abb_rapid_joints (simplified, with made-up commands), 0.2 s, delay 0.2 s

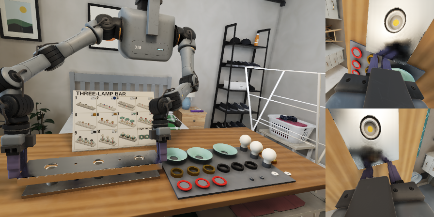R joints 35 50 -32 52 -65 -29 -23, 520 -550 72, 17 -3 -99, 98 -3 17, 44. L joints 33 -5 -50 60 -23 -72 -19, 547 -66 67, 34 1 -94, -94 2 -34, 14. Torso joints 680. Base. Camera 1157 -330 446, -90 37 -26, 36 93 8
T_ROB_R: MoveAbsJ [35.0,49.5,-31.9,51.9,-64.8,-29.2,-22.6], v10, fine, tool0;
T_ROB_R: g_MoveTo 44.1;
T_ROB_L: MoveAbsJ [33.3,-5.0,-50.0,60.5,-23.2,-72.1,-19.0], v10, fine, tool0;
T_ROB_L: g_MoveTo 14.1;
Set_torso [680.2];
Set_base [0.0,0.0,0.0];

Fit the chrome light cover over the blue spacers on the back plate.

T_ROB_R: MoveAbsJ [35.1,47.8,-32.6,49.6,-63.2,-27.8,-24.4], v60, fine, tool0;
T_ROB_R: g_MoveTo 44.0;
T_ROB_L: MoveAbsJ [33.5,-5.8,-51.3,58.2,-21.8,-69.1,-18.8], v50, fine, tool0;
T_ROB_L: g_MoveTo 14.0;
